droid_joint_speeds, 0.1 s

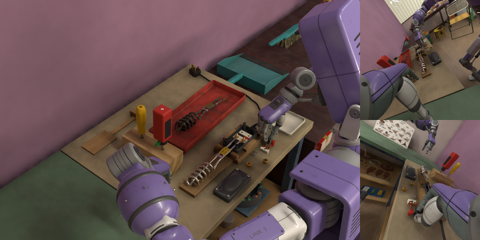R joints 113 75 -97 122 108 -42 -35, 408 -167 877, -2 12 -99, 33 94 11, 0, tips 15 35 124, 17 57 126, 6 44 66, -10 42 58. L joints 112 82 -73 102 122 -78 -58, 435 324 983, 1 0 -100, -23 97 0, 66, tips 15 8 124, 16 -102 125, 6 -43 74, -10 -40 66. Torso joints 373. Base. Camera -154 909 1926, 51 -57 -64, -74 -68 2

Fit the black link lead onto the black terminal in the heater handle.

[0.04, 0.02, 0.04, 0.02, 0.03, -0.06, 0.04, 1.00, 0.000, 0.000, 0.000, 0.000, 0.000, 0.000, 0.000, 0.000, 0.000, 0.000, 0.000, 0.000, 0.00, 0.00, 0.00, 0.00, 0.00, 0.00, 0.00, 0.32, 0.000, 0.000, 0.000, 0.000, 0.000, 0.000, 0.000, 0.000, 0.000, 0.000, 0.000, 0.000, 0.000, 0.000, 0.000, 0.00]
